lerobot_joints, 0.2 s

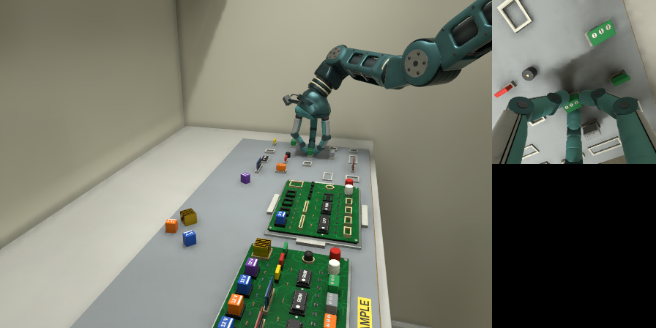R joints 62 44 48 39 -83 101, 392 -446 35, 0 0 -100, -97 -26 0, 16, tips 0 -16 153, 14 8 152, -15 8 153. Torso joints 710. Base. Camera 560 524 388, 1 -92 -38, -100 -1 0
{"j1.pos": 62.3, "j2.pos": 43.9, "j3.pos": 47.9, "j4.pos": 39.1, "j5.pos": -83.2, "j6.pos": 100.9, "grip.pos": 11, "thumb_x.pos": 0.0, "thumb_y.pos": -15.7, "thumb_z.pos": 152.7, "index_x.pos": 14.1, "index_y.pos": 8.1, "index_z.pos": 152.5, "middle_x.pos": -14.5, "middle_y.pos": 8.4, "middle_z.pos": 152.9, "t1.pos": 710.4, "forward.pos": 0.0, "left.pos": 0.0, "turn_left.pos": 0.0}

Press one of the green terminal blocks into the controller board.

{"j1.pos": 62.3, "j2.pos": 43.9, "j3.pos": 47.9, "j4.pos": 39.1, "j5.pos": -83.2, "j6.pos": 100.9, "grip.pos": 7, "thumb_x.pos": 0.0, "thumb_y.pos": -11.9, "thumb_z.pos": 151.2, "index_x.pos": 10.1, "index_y.pos": 6.1, "index_z.pos": 150.5, "middle_x.pos": -8.0, "middle_y.pos": 4.9, "middle_z.pos": 149.9, "t1.pos": 710.3, "forward.pos": 0.0, "left.pos": 0.0, "turn_left.pos": 0.0}
